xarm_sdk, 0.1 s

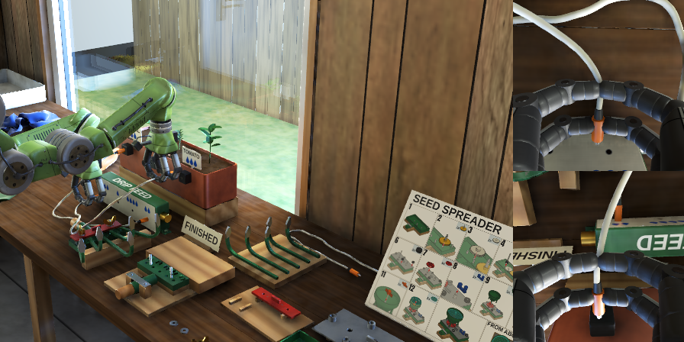R 607 -155 980, -1 0 -100, 1 100 0, 0, tips 18 -7 130, 18 7 129, -18 10 128, -18 -11 128. L 510 87 851, -2 1 -100, 0 100 1, 0, tips 19 6 131, 18 -5 131, -18 -10 129, -18 10 129. Base. Camera -472 -1644 1798, 64 66 -40, 72 -69 2
right.set_servo_cartesian([607.4, -155.2, 979.7, 179.7, -0.6, 179.4])
right.set_gripper_position(0)
right.move_thumb(18.5, -6.7, 130.1)
right.move_index(18.4, 7.0, 129.4)
right.move_middle(-18.4, 9.5, 128.2)
right.move_ring(-18.4, -11.2, 128.3)
left.set_servo_cartesian([509.8, 87.0, 851.0, 179.6, -0.9, 180.0])
left.set_gripper_position(0)
left.move_thumb(18.8, 5.9, 131.1)
left.move_index(18.4, -5.5, 130.9)
left.move_middle(-18.4, -10.3, 129.1)
left.move_ring(-18.4, 10.4, 129.3)
base.move(0.0, 0.0, 0.0)

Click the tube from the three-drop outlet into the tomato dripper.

right.set_servo_cartesian([606.8, -154.8, 955.8, 179.7, -0.6, 179.4])
right.move_thumb(18.8, 14.8, 111.5)
right.move_index(18.4, -24.8, 100.1)
right.move_middle(-18.4, -19.8, 103.7)
right.move_ring(-18.4, 19.4, 103.1)
left.set_servo_cartesian([508.8, 103.8, 844.3, 179.7, -0.6, 180.0])
left.move_thumb(18.2, -15.6, 111.0)
left.move_index(18.4, 26.9, 99.2)
left.move_middle(-18.4, 21.5, 102.6)
left.move_ring(-18.4, -20.9, 102.6)
base.move(0.0, -0.1, 0.0)
